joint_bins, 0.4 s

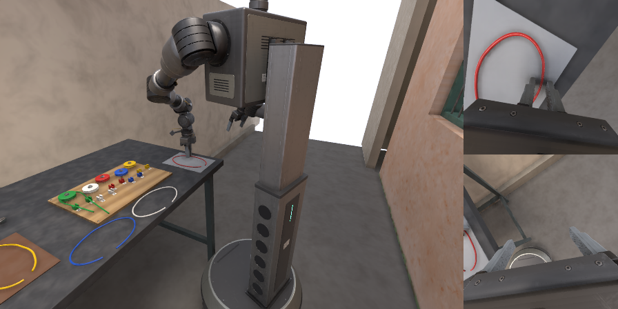R joints -4 22 -28 129 51 -95 -16, 407 -280 938, 42 0 -91, 0 -100 0, 110. L joints 65 -4 -109 57 -63 -13 5, 493 21 816, 0 1 -100, 54 -84 -1, 22. Torso joints 896. Base. Camera -491 683 1353, 63 -66 -42, -72 -70 1

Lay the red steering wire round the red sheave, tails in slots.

128 128 128 128 128 128 128 255 128 128 128 128 128 128 128 0 128 128 128 128
